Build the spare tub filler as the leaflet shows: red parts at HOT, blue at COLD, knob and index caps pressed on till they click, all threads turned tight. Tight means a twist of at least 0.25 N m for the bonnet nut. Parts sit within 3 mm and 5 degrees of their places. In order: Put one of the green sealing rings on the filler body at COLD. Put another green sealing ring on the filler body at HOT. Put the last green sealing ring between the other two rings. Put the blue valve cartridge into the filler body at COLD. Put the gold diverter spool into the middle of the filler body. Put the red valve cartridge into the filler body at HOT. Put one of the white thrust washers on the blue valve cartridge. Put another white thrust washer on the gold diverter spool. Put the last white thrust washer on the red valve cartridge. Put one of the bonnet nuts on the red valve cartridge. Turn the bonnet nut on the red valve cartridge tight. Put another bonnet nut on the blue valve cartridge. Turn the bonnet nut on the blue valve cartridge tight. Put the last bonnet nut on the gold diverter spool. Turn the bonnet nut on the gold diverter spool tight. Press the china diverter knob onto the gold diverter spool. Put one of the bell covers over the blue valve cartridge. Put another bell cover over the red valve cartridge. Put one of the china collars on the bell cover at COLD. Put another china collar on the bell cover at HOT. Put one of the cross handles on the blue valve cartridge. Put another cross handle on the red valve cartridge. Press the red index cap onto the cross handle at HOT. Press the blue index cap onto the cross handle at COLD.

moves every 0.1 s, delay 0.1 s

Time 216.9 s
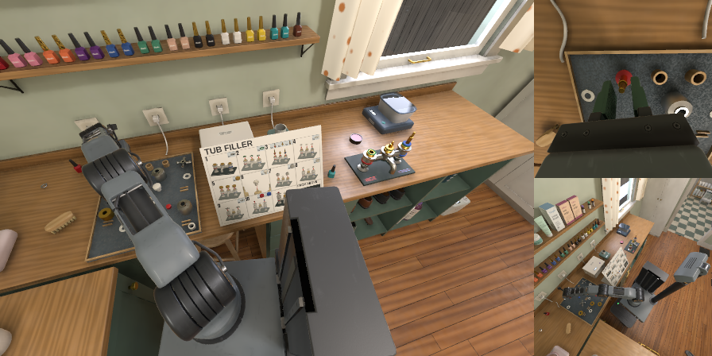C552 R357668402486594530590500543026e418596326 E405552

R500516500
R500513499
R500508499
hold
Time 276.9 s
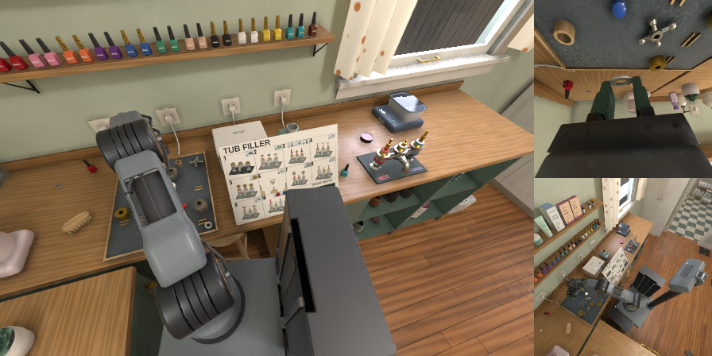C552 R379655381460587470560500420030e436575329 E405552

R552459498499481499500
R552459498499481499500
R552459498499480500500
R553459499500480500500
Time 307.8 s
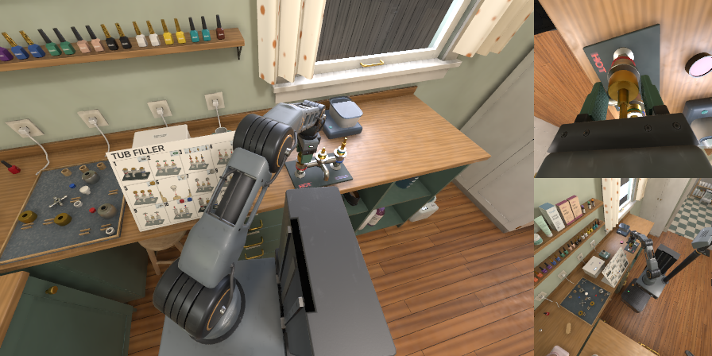C552 R540655397499600499472501596052e502573328 E405552

R500500500500464500500
hold
hold
hold
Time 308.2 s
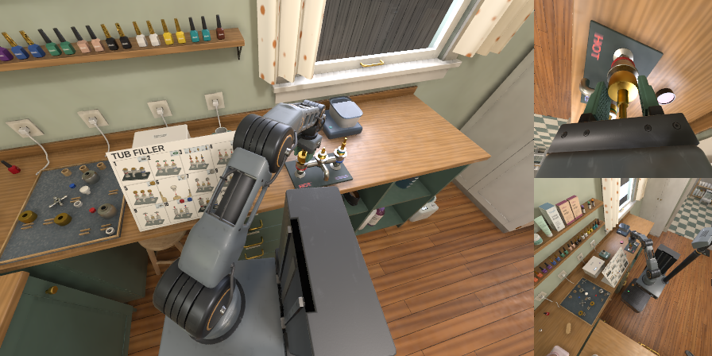C552 R540655397499600499427500568044e502573329 E405552

R500500500500500500500
R500500500500504500500
R500500500500525500500
R500500500500547500500
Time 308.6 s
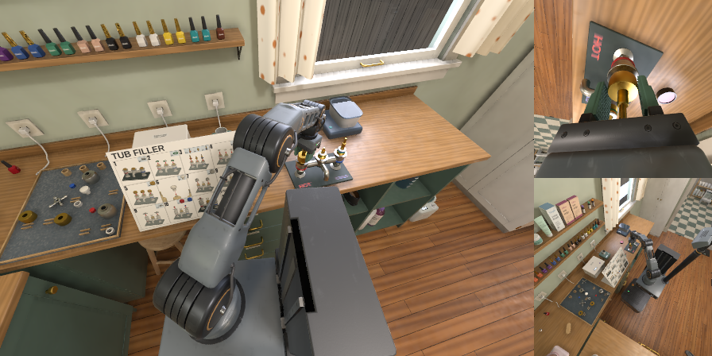C552 R540655397499600499432500573044e502573329 E405552

R501500500500558499500
R501500500500560499500
R501500499500560499500
R501500499500560500500
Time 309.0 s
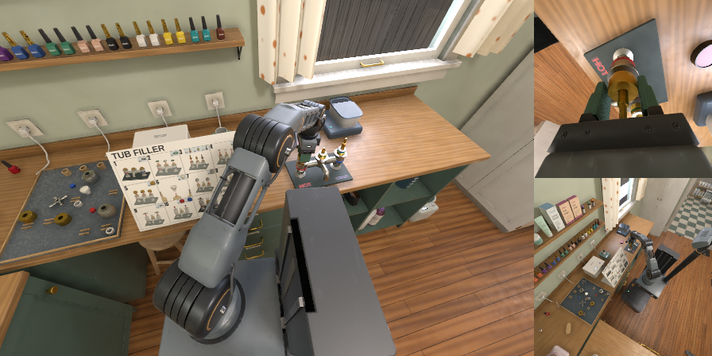C552 R540655397499600499509501600044e502573328 E405552

R500500499500560500500
R500500499500560500500
R500500499500561500500
R500500499499561500500
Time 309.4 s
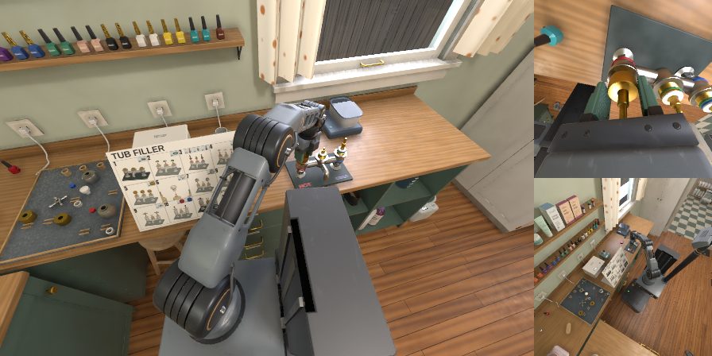C552 R540655397499600500583501556044e502573328 E405552

R500500499499561500500
R500500499499560500500
R500500499500560500500
R500500499500560499500
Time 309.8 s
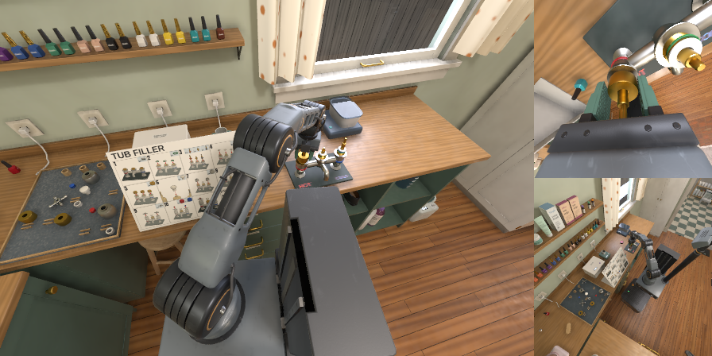C552 R540655397499600500595501470044e502573328 E405552

R500500499499560500500
R500500499499560500500
R500500499499560499500
R500500499499561499500
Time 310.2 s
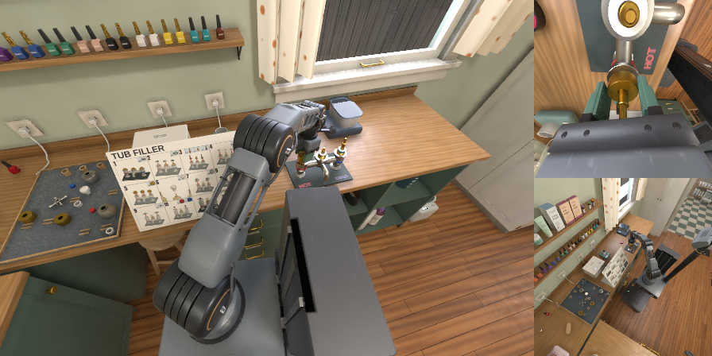C552 R540656397499600500537500407044e502573328 E405552

R500500499499560500500
R500500499499560500500
R500500499499561500500
R500500499499560500500
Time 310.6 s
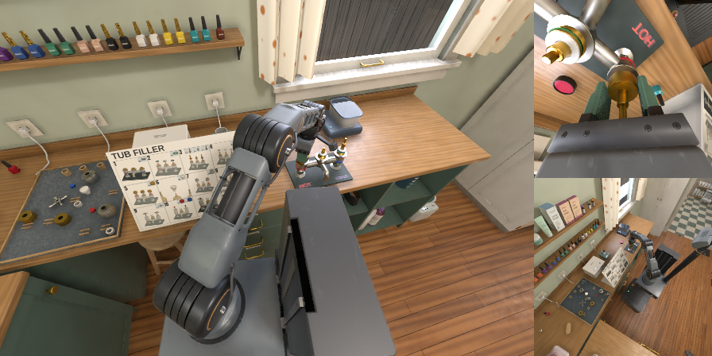C552 R540656397500600500461500408044e502573328 E405552

R500500500499560500500
R500500500500561500500
R500500500500560500500
R500500500500556500510
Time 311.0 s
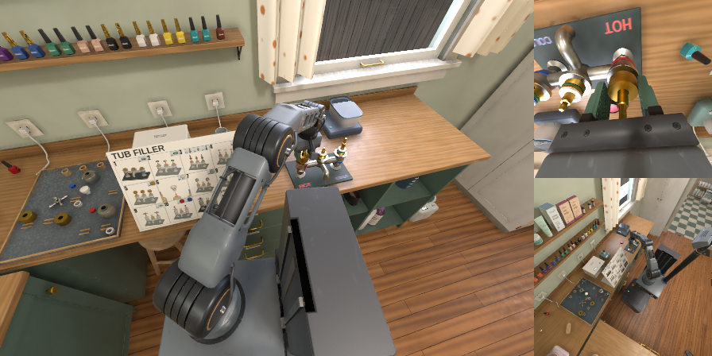C552 R540656397500600499401500484044e502573328 E405552

R500500500500536500508
hold
R500500500500502500500
hold
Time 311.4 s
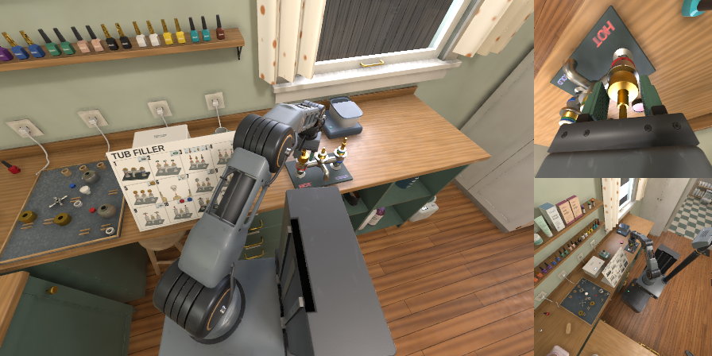C552 R540656397499600499404500526052e502573329 E405552

hold
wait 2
R500499500500475500500
R500499500500450500500
R500500500500440500500
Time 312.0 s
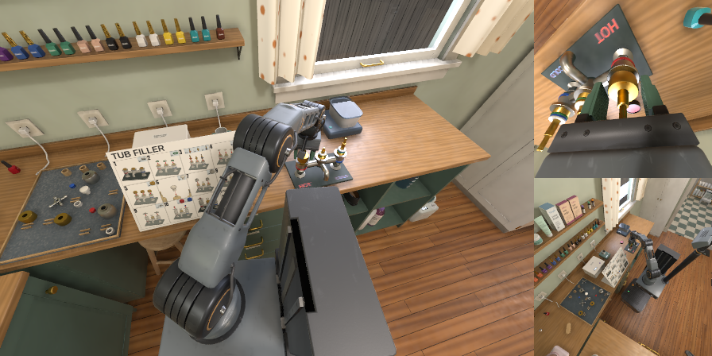C552 R540656397500600499400500502052e502573329 E405552

R500500500500440500500
R500500499500440500500
R500500499500440501500
R500500500500440501500
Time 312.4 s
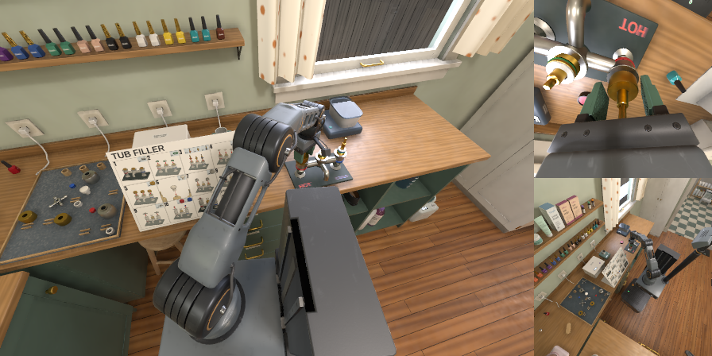C552 R540656396500600499435499424052e502573328 E405552

R500500500500440500500
R500500500500440500500
R499500500500440500500
R500500500500440500500
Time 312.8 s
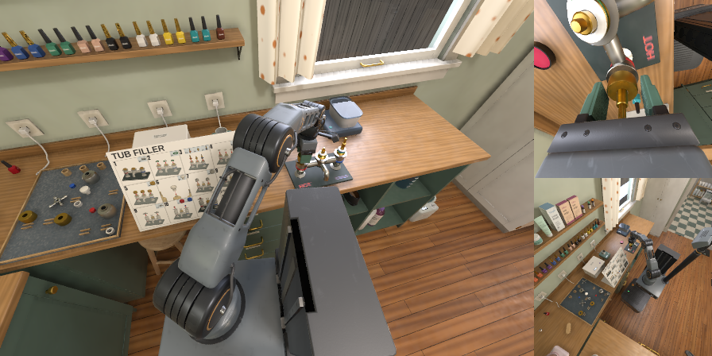C552 R540656397500600499519499402052e502573328 E405552

R500500500500439500500
R500500500500440500500
R500500500500440501500
R500500500500440501500
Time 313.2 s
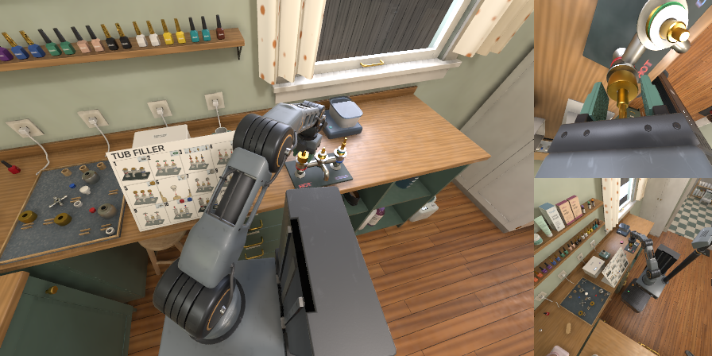C552 R540656397500600500588500453052e502573328 E405552

R500500500500439500500
R500500500500439500500
R500499500500440500500
R500500500500440500500
